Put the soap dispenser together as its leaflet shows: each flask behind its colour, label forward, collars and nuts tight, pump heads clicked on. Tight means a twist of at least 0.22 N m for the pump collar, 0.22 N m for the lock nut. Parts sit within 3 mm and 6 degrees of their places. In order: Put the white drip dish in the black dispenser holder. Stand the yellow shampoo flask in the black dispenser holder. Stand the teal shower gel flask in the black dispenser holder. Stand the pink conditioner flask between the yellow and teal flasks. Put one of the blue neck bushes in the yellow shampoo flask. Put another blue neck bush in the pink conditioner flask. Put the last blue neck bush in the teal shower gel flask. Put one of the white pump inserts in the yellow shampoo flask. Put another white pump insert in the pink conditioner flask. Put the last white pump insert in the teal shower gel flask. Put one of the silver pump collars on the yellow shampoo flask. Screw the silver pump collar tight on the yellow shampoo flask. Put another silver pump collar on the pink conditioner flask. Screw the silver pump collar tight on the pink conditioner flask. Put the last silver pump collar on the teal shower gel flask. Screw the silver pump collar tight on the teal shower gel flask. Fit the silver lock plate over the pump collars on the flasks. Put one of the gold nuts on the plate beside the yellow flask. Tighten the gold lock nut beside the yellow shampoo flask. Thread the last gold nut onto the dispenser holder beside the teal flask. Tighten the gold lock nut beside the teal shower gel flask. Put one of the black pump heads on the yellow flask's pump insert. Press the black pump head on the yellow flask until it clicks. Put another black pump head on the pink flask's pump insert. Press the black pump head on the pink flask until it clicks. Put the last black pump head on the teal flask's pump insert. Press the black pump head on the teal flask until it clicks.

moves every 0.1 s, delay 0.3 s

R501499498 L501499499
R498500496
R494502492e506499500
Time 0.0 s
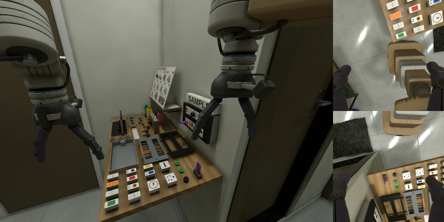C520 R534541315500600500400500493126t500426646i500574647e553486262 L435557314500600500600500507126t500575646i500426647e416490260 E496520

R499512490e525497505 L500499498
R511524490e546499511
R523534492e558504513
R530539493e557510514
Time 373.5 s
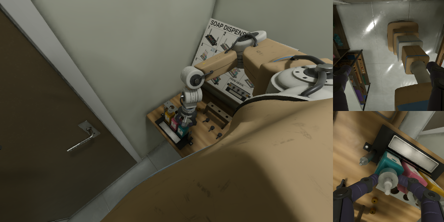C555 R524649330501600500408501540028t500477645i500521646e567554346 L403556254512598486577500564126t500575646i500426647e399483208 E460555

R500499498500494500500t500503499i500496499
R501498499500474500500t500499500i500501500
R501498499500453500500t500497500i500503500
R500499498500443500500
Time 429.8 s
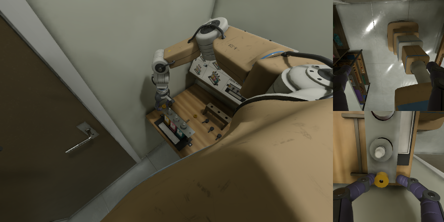C555 R494649357500600500423500436034t500470647i500521647e536546346 L403556254511598486577500564126t500575646i500426647e399484207 E460555

R515499519t500497501
R508498517t500495502
R501498514
R495498513
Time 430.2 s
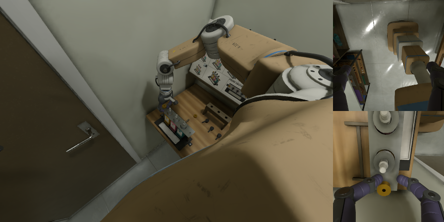C555 R499649358500600500423500436023t500483644i500522646e541546348 L403557254512598486577500564126t500575646i500426647e399484209 E460555

R491498514i500493499
R491499513i500487498
R493499512i500483497
R493499510i500482496
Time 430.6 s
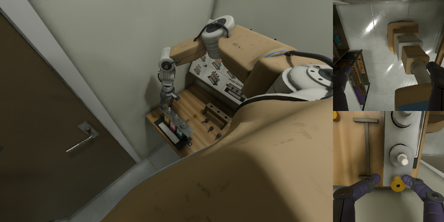C555 R500649364500600499424499435038t500478646i500532648e540546349 L403557254512598486577500564126t500575646i500426647e399484209 E460555

R491499500i500485496
R487498485i500496499
R487497478i500504501
R494498480i500506502
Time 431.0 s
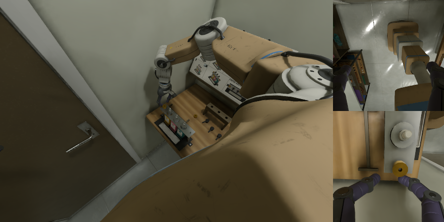C555 R495649368500600499423500436024t500478646i500518646e534547346 L403557254512598486577500564126t500575646i500426647e399484208 E460555

R501499484i500506502
R505499485i500503501
R506499485t500506498
R507499485t500509498
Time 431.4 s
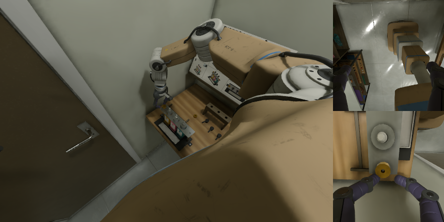C555 R491649362500600500423500436027t500476647i500519646e533547346 L403557254512598486577500564126t500575646i500426647e399484208 E460555

R507498486t500511497
R508498487t500512497
R511498495t500511497
R515499511t500503499
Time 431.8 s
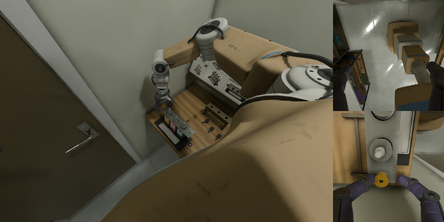C555 R494649357500600500423501436035t500470647i500522647e536547346 L403557254511598486577500564126t500575646i500426647e399484207 E460555

R514499519t500497501
R507499517
R501498513
R496497513t500498501
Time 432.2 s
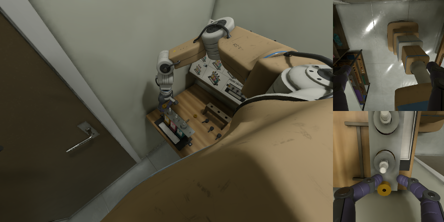C555 R499649358500600500423500436023t500482644i500522647e542547348 L403557254512598486577500564126t500575646i500426647e399484209 E460555

R493498514i500493499
R492499513i500487497
R493500512i500484497
R493499510i500482496
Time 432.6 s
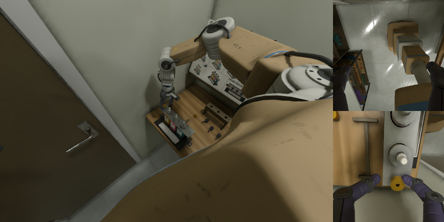C555 R499649364500600499424499435037t500478646i500532648e540547349 L403557254512598486577500564126t500575646i500426647e399484209 E460555

R491498500i500485496e485499496
R486498485i500494499
R488498479i500503501
R494498480i500507502
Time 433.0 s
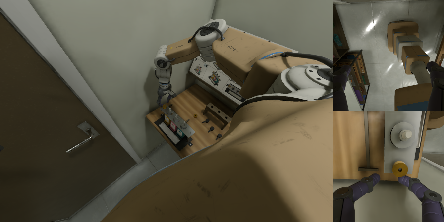C555 R496649368500600499423500436028t500477646i500521646e535548346 L403557254512598486577500564126t500575646i500426647e399484208 E460555

R501498483
R505499485
R506499485t500506498
R507499485t500509498
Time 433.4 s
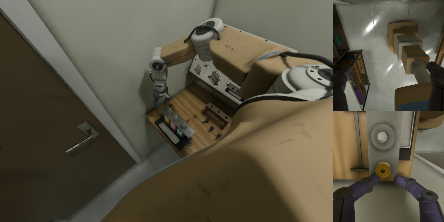C555 R491649362500600500423500436026t500475647i500518646e533547346 L403556254512598486577500564126t500575646i500426647e399484208 E460555

R507498486t500512497
R508498487t500512497
R511499495t500511497
R515499511t500504499
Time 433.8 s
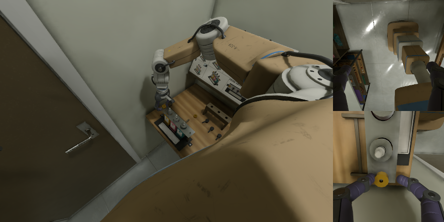C555 R494649357500600500423501436035t500470647i500522646e536546346 L403556254511598486577500564126t500575646i500426647e399484207 E460555

R514499519t500497501
R507499517
R501498513t500496501
R496497513t500498501
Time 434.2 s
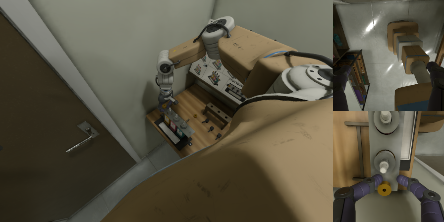C555 R499649358500600500423500436023t500482644i500522646e541546348 L403556254512598486577500564126t500575646i500426647e399484209 E460555

R492498514i500492499
R492499513i500487498
R493500511i500483497
R493499510i500482496
